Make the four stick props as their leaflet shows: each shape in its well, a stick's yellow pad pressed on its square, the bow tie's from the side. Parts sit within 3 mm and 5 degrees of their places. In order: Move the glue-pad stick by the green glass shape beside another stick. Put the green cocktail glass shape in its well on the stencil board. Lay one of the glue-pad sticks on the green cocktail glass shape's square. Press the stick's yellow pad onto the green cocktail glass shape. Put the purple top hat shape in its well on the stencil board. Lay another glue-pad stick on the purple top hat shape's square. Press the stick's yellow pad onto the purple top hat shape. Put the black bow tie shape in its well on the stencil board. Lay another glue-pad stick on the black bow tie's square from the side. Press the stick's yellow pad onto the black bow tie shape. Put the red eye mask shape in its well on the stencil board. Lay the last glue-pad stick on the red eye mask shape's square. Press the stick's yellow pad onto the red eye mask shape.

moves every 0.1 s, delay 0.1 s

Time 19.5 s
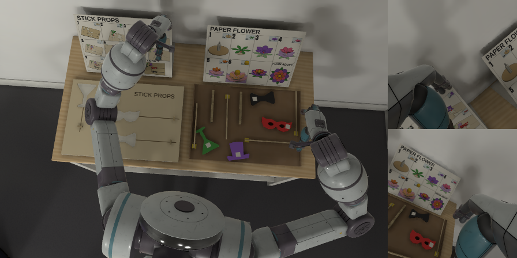C576 R603796321500600499523501597119t521487652i530630654m506630655e654823242 L470800411500600500477500403119t521514652i530370654m506370654e404833347

hold
R500498500 L500498500
R500494500e500493498 L500493500e499493499
R500488499e500487497 L500487499e499487498
R500482498e499482497 L500482498e501483497
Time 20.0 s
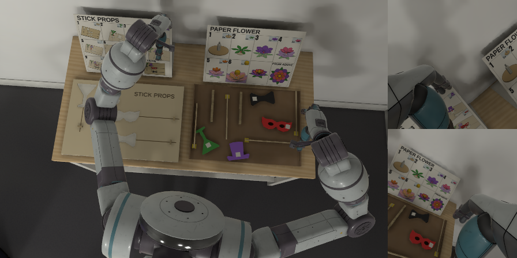C576 R603792321500600499523501597119t521487652i530630654m506630655e654820242 L470795411500600500477500403119t521514652i530370654m506370654e404830346

R500478499e499479498 L500479499e503480497
R500474500501500500500e498476500 L500474500501500500500e504476498
R500472500e498475503 L500471500e505475499
R499476500e498478501 L500475500e504478499
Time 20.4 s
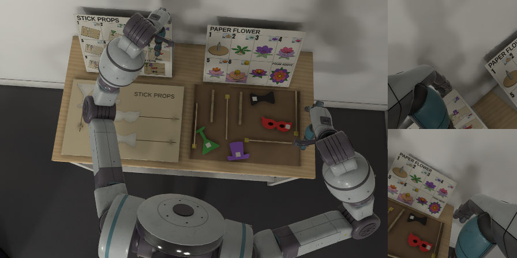C576 R603782320501600500523500597119t521487652i530630654m506630655e654810242 L471785411500600500476500403119t521514652i530370654m506370654e405820346

R499478500e498479500 L500477500e503479498
R500479500e499479499 L500478500e502479498
R500479500e499480499 L500479500e502480498
R500479500e499480499 L500480500e502481498
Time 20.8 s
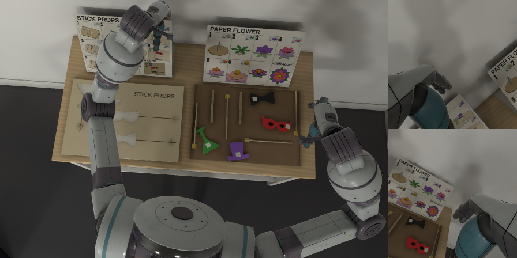C576 R603771320500600500523500597119t521487652i530630654m506630655e653801242 L470774411500600501477501403119t521514652i530370654m506370654e407810345

R500480500e499480498 L500480500e502481498
R500480500e499480499 L500480500e502480498
R500480500e499481499 L500480500e502481498
R500481500e499481498 L500481500e502481497
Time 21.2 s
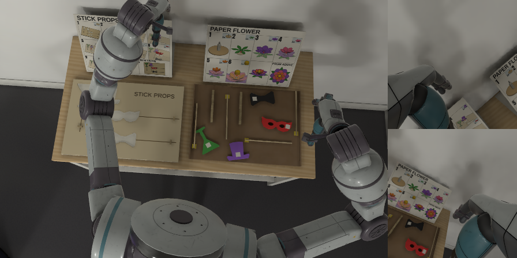C576 R603762320500600500523500597119t521487652i530630654m506630655e652792242 L470765411500600501477501403119t521514652i530370654m506370654e408802344

R500480500e499480497 L500480500e502480497
R500479500e499479497 L500479500e501479497
R500479500e499479498 L500479500e501480497
R500481500e499481497 L500482500e502482496
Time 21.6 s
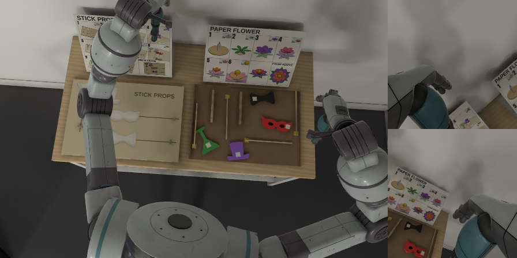C576 R603754320500600500523500597119t521487652i530630654m506630655e652783241 L471758411500600501476501403119t521514652i530370654m506370654e408793343

R500481500e498480496 L500481500e502481495
R500481500e498479495 L500481500e502480494
R500484500e499480492 L500485500e501482493
R500490501e499485492 L500491501e501487493
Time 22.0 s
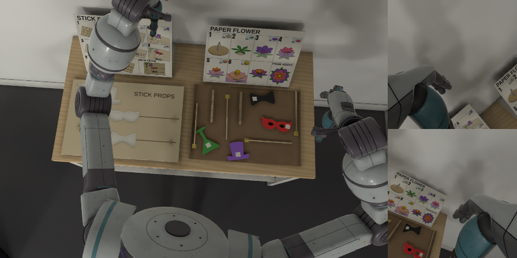C576 R603746320500600500523500597119t521487652i530630654m506630655e651774238 L470750411500600501477501403119t521514652i530370654m506370654e409784340

Re499493495 L500498501499500500500e502495496
R501501502499500500500 L501503502e503501499
hold
hold
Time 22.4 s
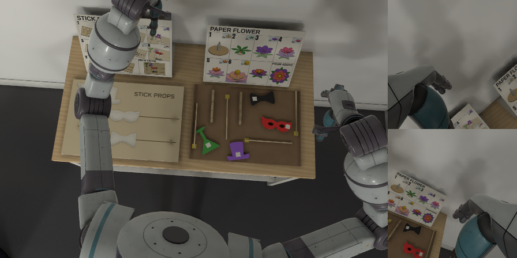C576 R603746321500600499523501597119t521487652i530630654m506630655e651773237 L471750412500600499476499403119t521514652i530370654m506370654e410784339

R499498499 L499497499
hold
B500501503
B501506515
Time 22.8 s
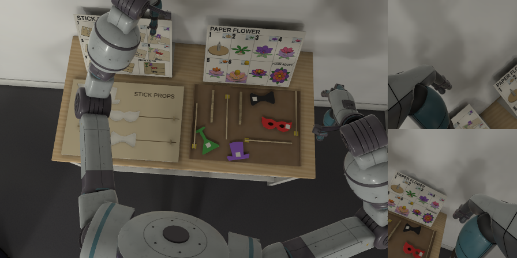C576 R602746321500600499522501597119t521487652i530630654m506630655e651773238 L469750411500600500477500403119t521514652i530370654m506370654e410783339

B502512531
B502518547
B502523559
B503526566
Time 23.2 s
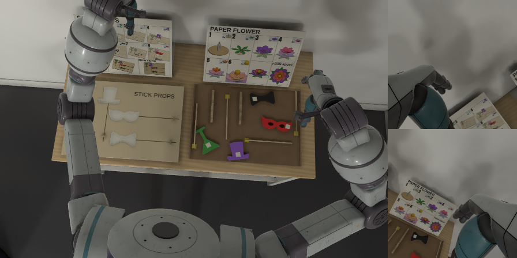C576 R574746341500600499508501600119t521487652i530630654m506630655e637773262 L429750410500600500492500400119t521514652i530370654m506370654e385783331

B503526567
B502525563
B502521555
B502516543
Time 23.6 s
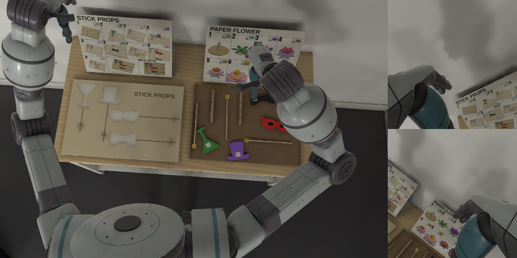C576 R540746357501600499491501600119t521487652i530630654m506630655e612773293 L385750401501600500509500400119t521514652i530370654m506370654e351783313

B501510527
B501504511
hold
hold
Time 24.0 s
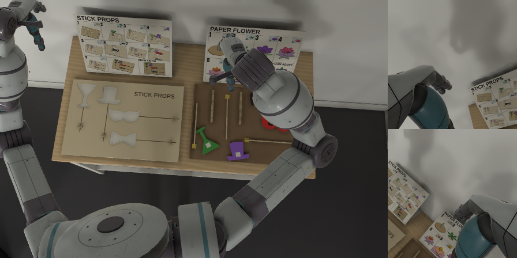C576 R530746360501600499486501599119t521486652i530630654m506630655e604772301 L374750396500600500513500401119t521514652i530370654m506370654e343783307

hold
hold
hold
hold
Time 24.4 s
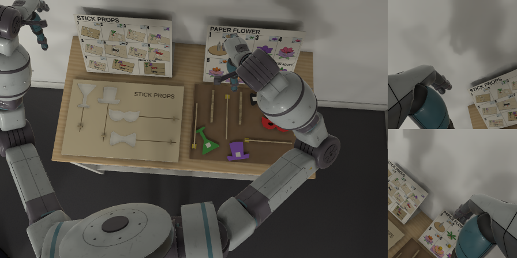C576 R530746360501600499486501599119t521486652i530630654m506630655e605773300 L374750396500600500514500401119t521514652i530370654m506370654e344783308

hold
hold
hold
Ri498500500m500490500
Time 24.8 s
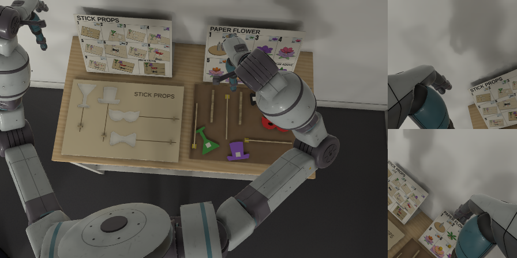C576 R530746361501600499486501599119t521486652i530630654m506630655e605773300 L374750396500600500514500401119t521514652i530370654m506370654e344783308

Ri496500500m500463493
Ri493500499m501436468
Ri494500499m502441450 L500500500
Rm503467450
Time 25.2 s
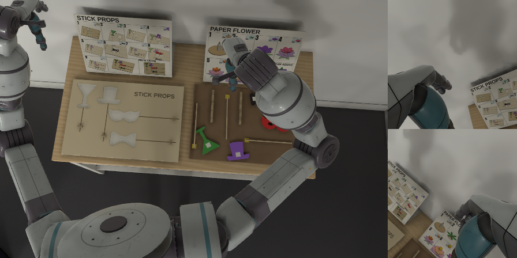C576 R530746360501600499486501599088t521486652i522629653m508559613e605773300 L374750396500600500514500401119t521514652i530370654m506370654e343783307

hold
hold
Rm500499497
hold
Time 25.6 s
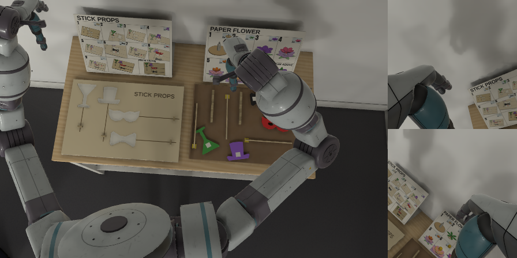C576 R530746360501600499486501599085t521486652i522629653m508554593e605773300 L374750396500600500514500401119t521514652i530370654m506370654e344783307

hold
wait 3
R499506499500498500500t500502500i499491502e505500493 L497504492e489501492
R497512497500496501500t500505501i499488502e512499485 L494509484e476502482
R495519494500494502500t500508501i500486501e520496474 L492512477e467501475
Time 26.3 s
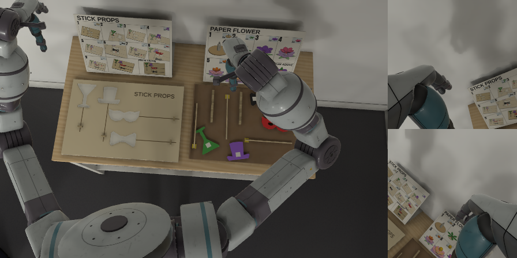C576 R529749360500600499483501599079t522489652i521621654m508554593e607772297 L373752393500600500514500401119t521514652i530370654m506370654e339784304

R494525492500491503500t500509501i500489500e522499469 L491513473e463499470
R494532490499488503500t500510500i500490500e521506468 L490514470e461497465
R493539490499487504500t500510500i500490498 L489516469e460495461
R492543490499486504500t500510500i501489493 L488518467e459493456
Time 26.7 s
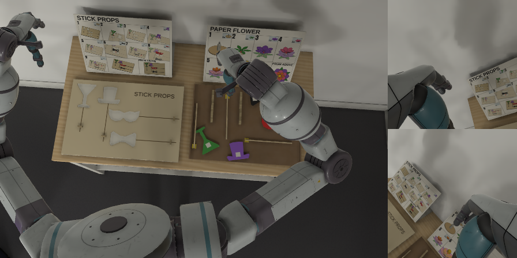C576 R526764356496600498465501594056t522503653i521604653m508554593e616774284 L368759379499600500514500401119t521514652i530370654m506370654e322783289

R491543490499485504500t500510500i502490487 L488519465e460489453
R490543489498485504500t500510497i503491484 L487520463e463494450
R491543489498485504500t501511490i502492489 L486520461e470501452
R491544490498486504500t502511483i502491494 L486522460
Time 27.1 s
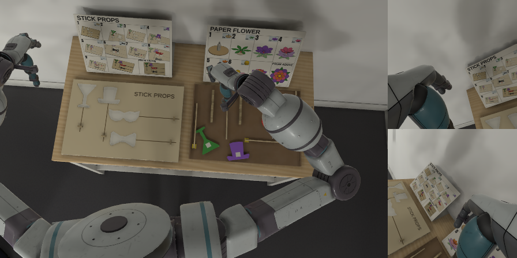C576 R521783351493600494445501583035t523517647i525591636m508554593e622776271 L362768363499600500514501401119t521514652i530370654m506370654e306780269

R491544490498486504500t502509484i501491499 L486522459
R491544490497485504500t501508490i501490500 L486523459
R491543490497485503500t500509496i500495500 L485522458
R491543490497486503500t500509499i501495500 L485523458
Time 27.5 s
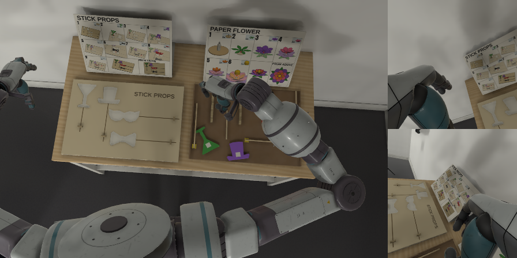C576 R517802346490599488428501569018t524529634i526581636m508554593e624778263 L356778345500600500514501401119t521514652i530370654m506370654e297782246

R490542490497486503500i501496500 L485522458
R491538491498487502500t500506500 L487520462
R493534493498488502500t500507500 L489518466
R494532494497489501500t500502498i500495498m500500498 L490516470
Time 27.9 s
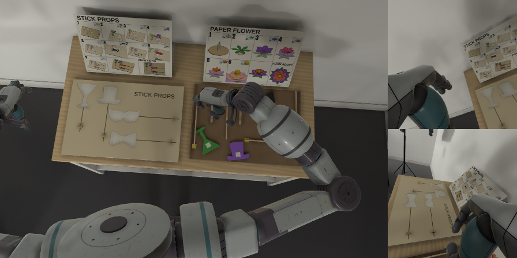C576 R514817343489598484417500556009t524536634i527577636m508554593e623786263 L351786331500600500514500401119t521514652i530370654m506370654e289771218

R493530493497490501500t500498500i500499500m500500499 L491515472
R493529494498491501500t500501500 L491514474e502431444
R493530493498490501500t500501500i500499500 L490514472e509436448
R492536492497488501500t501507497i501493497m500500498 L487516467e515441445
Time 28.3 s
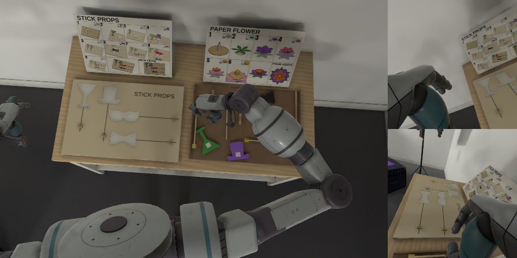C576 R510832339490597478408500540006t524538633i527575635m508554592e620794264 L346793317500600499513499401119t521514652i530370654m506370654e290745194

R490541491497486501500t500501500i500501500m500500501 L487520463
R490542491497485501500t500501501 L486519463
R490543490496486500500 L486520464
R490541491497487500500 L487518467
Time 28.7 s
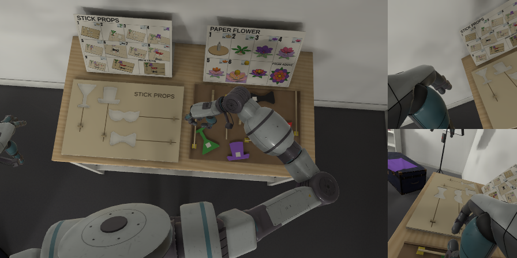C576 R506850334494595471402500520005t524540633i527576635m508554593e613807267 L340802301500600500514500401119t521514652i530370654m506370654e299723173

R491538492497488500500 L488517469500500500500
R493532493498490500500 L490516471
R495525496499493500500 L491514474
R497518498499496499500 L491512478
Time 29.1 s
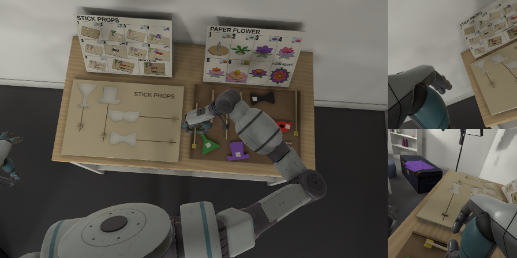C576 R504863332497594467400499507005t524540633i527576635m508554593e607816269 L336808289500600500513500401119t521514652i530370654m506370654e308713161

R499512499 L492509484
R499505499 L495505492
R499501500500500500500
hold
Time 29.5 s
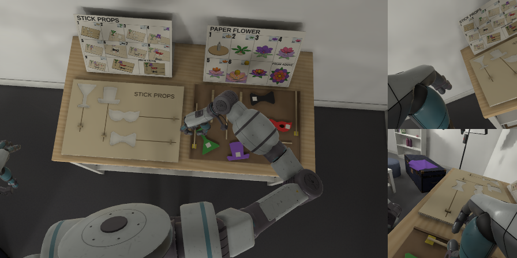C576 R503865331498594467400500506005t524540633i527576635m508554593e606818270 L334810286500600500514500401119t521514652i530370654m506370654e311710157

R500500500 L500500500
hold
hold
R500502500
R500504499
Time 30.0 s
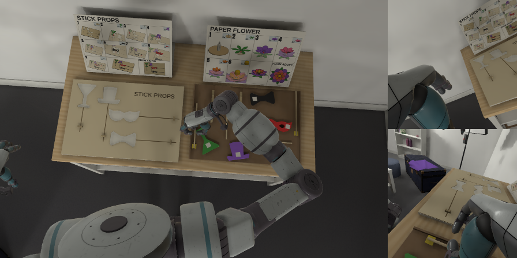C576 R503866331498594467400500506005t524540633i527576635m508554593e606818269 L334810286500600500514500401119t521514652i530370654m506370654e311710157

R500505499500499499500
R500505499
R500505500
R500505500
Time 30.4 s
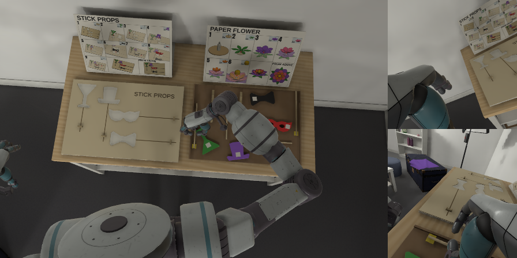C576 R503868331499594467400501505005t524540633i527576635m508554593e605818269 L334810286500600500514500401119t521514652i530370654m506370654e311710158

R500505500
R500505500
R500505500
R500505500
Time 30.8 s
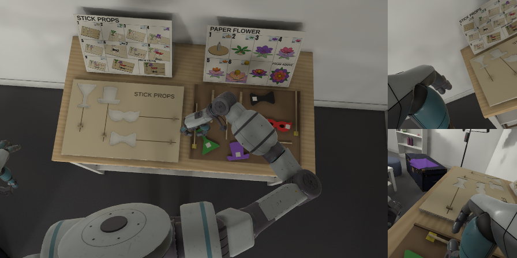C576 R503870331499594467400501505005t524540633i527576635m508554593e605819269 L334810286500600500514500401119t521514652i530370654m506370654e311710158

R500505500e501498501
R500505500
R500505500
R500506500
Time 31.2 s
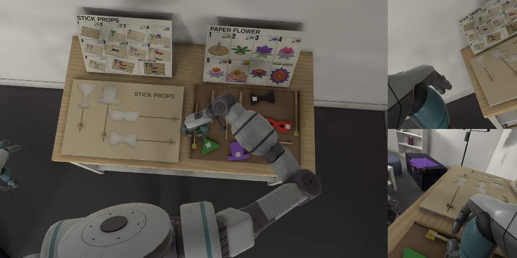C576 R503872331499594467400501505005t524540633i527576635m508554593e605819269 L334810286500600500514500401119t521514652i530370654m506370654e311710158

R500505500
R500505500
R500505500
R500505500
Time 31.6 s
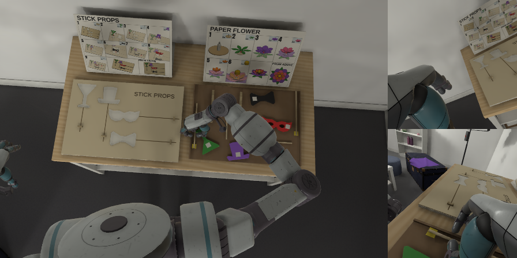C576 R503874331499594467400501505005t524540633i527576635m508554593e605820269 L334810286500600500514500401119t521514652i530370654m506370654e311710158

R500504500
R500503500
R500502500
R500502500
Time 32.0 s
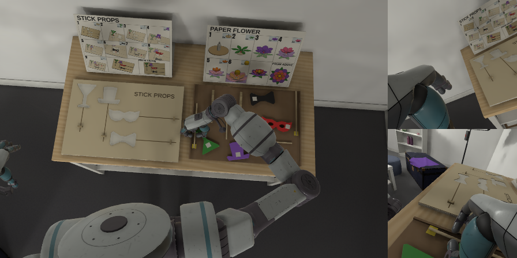C576 R503876331499594467400501505005t524540633i527576635m508554593e604821269 L334810286500600500514500401119t521514652i530370654m506370654e311710157

R500503500
R500500500i499501501
hold
hold
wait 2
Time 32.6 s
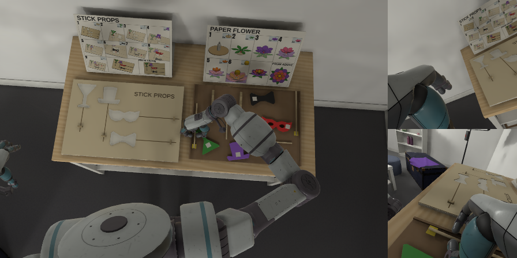C576 R503876331499594467400501505005t524540633i526576635m508554593e604821269 L334810286500600500514500401119t521514652i530370654m506370654e311710158

hold
R500499501
Rt500502500i500499501
R500499500t500505500i501495500
hold
Rt500504500i501494500
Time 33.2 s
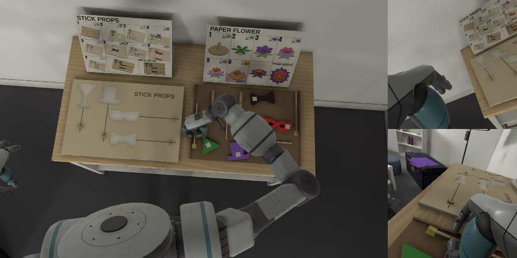C576 R503875331499594467400501505000t525544633i527573636m508554593e605820269 L334810286500600500514500401119t521514652i530370654m506370654e311710158

Rt499503500i500495500
Rt499503500i500495500
Rt500504500i500495500
Rt500500499i500499499
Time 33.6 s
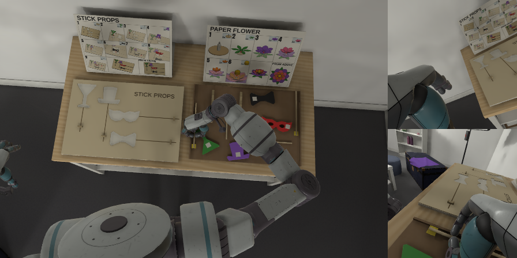C576 R503875331499594467400501505000t524547634i527568636m508554593e605820269 L334810286500600500514500401119t521514652i530370654m506370654e311710157

Rt501501498i501498498m500500497
Rt501502499i501497498m500499496
Rm500500496
Rm500500496
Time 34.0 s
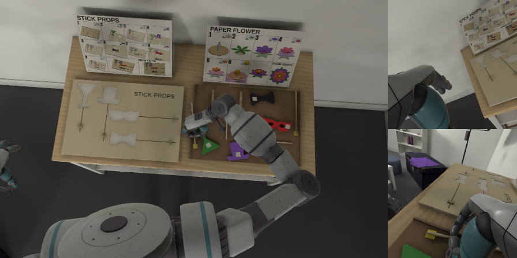C576 R503875331499594467400501505000t524547633i528567636m508554589e605820269 L334810286500600500514500401119t521514652i530370654m506370654e311710158

hold
R500497500t500502499m500500498
R500493500
R500490500
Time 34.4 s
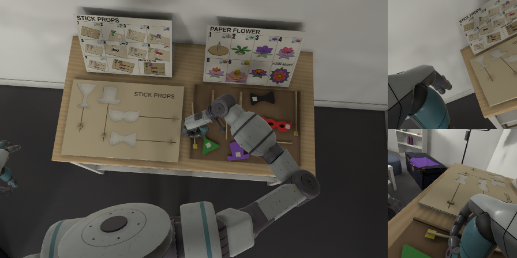C576 R503874331499594467400501505000t524547633i528567636m508554586e605820269 L334810286500600500514500401119t521514652i530370654m506370654e311710158

R500490500
R500490500
R500490500
R500493500
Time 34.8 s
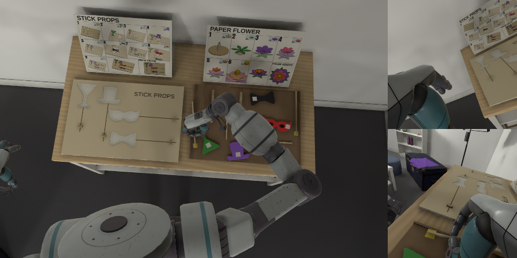C576 R503869331499594467400501505000t524547633i528567636m508554586e606818269 L334810286500600500514500401119t521514652i530370654m506370654e311710158

hold
hold
hold
R501495501500502500500
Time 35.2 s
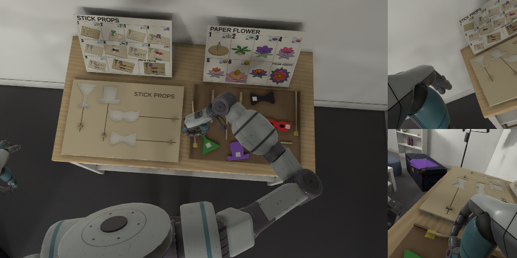C576 R503869331499594467400501505000t524547633i528567636m508554586e606818270 L334810286500600500514500401119t521514652i530370654m506370654e311710158

R503490502500505500500
R506490505500509500500
R509493507500513500500
R511496509500517500500
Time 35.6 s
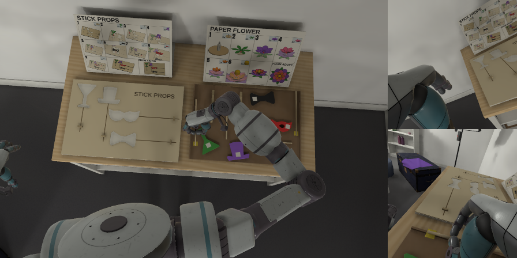C576 R506865333495594467402501518000t524547633i528567636m508554586e609815267 L334810286500600500514500401119t521514652i530370654m506370654e311710157

R512498511500521500500
R514499512500523500500
R515500512501524499500
R515500512501524499500
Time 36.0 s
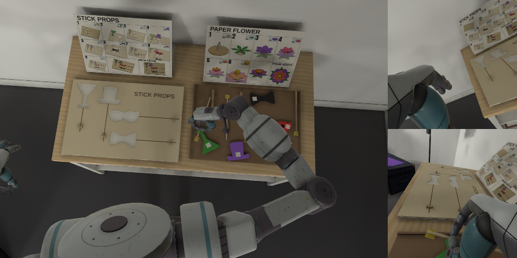C576 R511865338486594470413502549000t524547633i528567636m508554586e616807259 L334810286500600500514500401119t521514652i530370654m506370654e311710157

R515500512501525500500
R515500512500525500500
R515500512500525500500
R515500512501525500500
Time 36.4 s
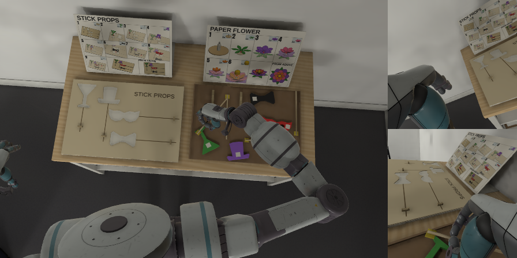C576 R517864344477594477437503577000t524547633i528567636m508554586e622798253 L334810286500600500514500401119t521514652i530370654m506370654e311710157

R514500512501524499500
R514501512500524499500
R514501512500525499500
R514500512501525499500
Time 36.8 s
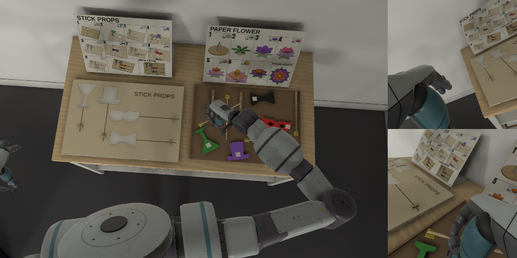C576 R524865350470595488473504596000t524547633i528567636m508554586e624794249 L334810286500600500514500401119t521514652i530370654m506370654e311710157

R514500512501524499500
R513501511500523499500
R511502510500521499500
R509505508500518499500
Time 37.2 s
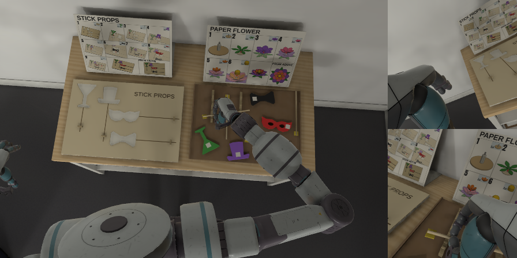C576 R529865355468595498506504600000t524547633i528567636m508554586e623801245 L334810286500600500514500401119t521514652i530370654m506370654e311710157

R507508507500514499500
R505512504500509499500
R503512502500505499500
R501508501
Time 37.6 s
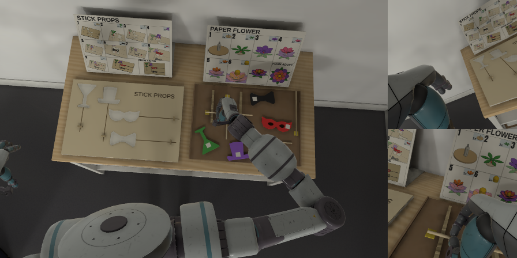C576 R531869357469595501517504598000t524547633i528567636m508554586e619809243 L334810286500600500514500401119t521514652i530370654m506370654e311710158

hold
hold
hold
R500502499500500499500
R501504500500500498500
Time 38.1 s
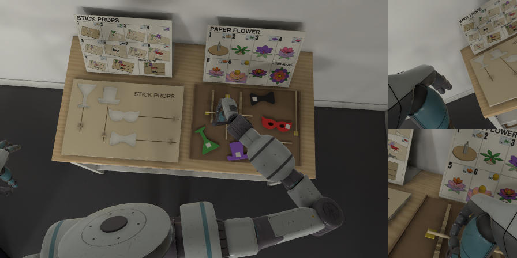C576 R531870357469595502518504598000t524547633i528567636m508554586e619810243 L334810286500600500514500401119t521514652i530370654m506370654e311710158

R502506500
R502507500499500499500
R501506500
R500504501e501499501
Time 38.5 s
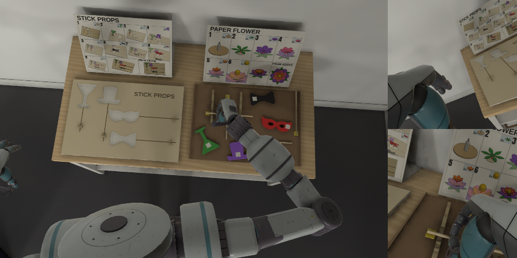C576 R531873357471596501518504598000t524547633i528567636m508554586e618811243 L334810286500600500514500401119t521514652i530370654m506370654e311710158

R500503500
R500501500
hold
hold
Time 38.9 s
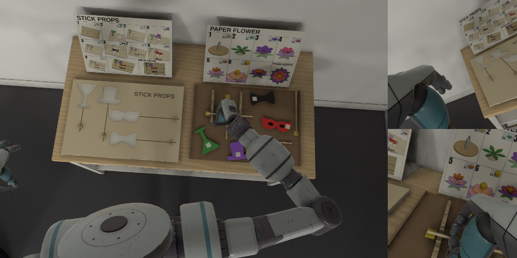C576 R532873357471596501518504598000t524547633i528567636m508554586e618811243 L334810286500600500514500401119t521514652i530370654m506370654e311710158

Rt500501499i500499499
Rt500500501i500499500
Rt500499500i500501500
hold
Rt500498500i500502500
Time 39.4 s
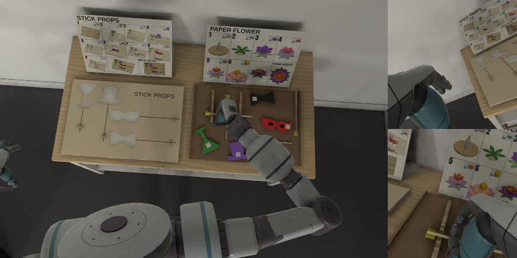C576 R532873357471596501518504598000t524546633i528567636m508554586e618811243 L334810286500600500514500401119t521514652i530370654m506370654e311710158

Rt500497500i499504500m500500501
Rt500494500i499508500m500500504
Rt500494500i499508500m500500505
Rt500497500i499505500m500500503
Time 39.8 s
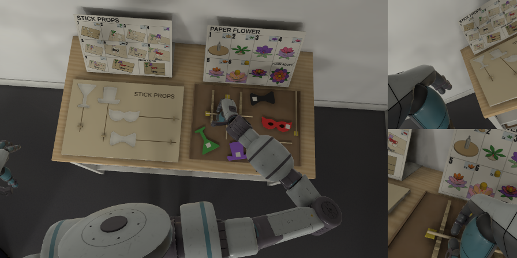C576 R531873357471596501518504598005t524540633i527576636m508554591e618811243 L334810286500600500514500401119t521514652i530370654m506370654e311710158

Rm500500503
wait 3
Rm500501500
R500496500
R500489499
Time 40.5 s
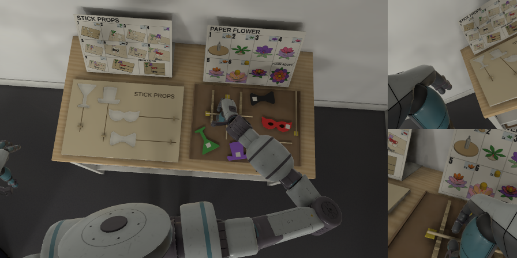C576 R531873357471596501518504598005t524540633i526577636m508554592e619810243 L334810286500600500514500401119t521514652i530370654m506370654e311710158

R498484495500503499500t500497500i500503500
R494482490500508497500t500495500i499505500
R490486484499514495500
R488493479498519494500
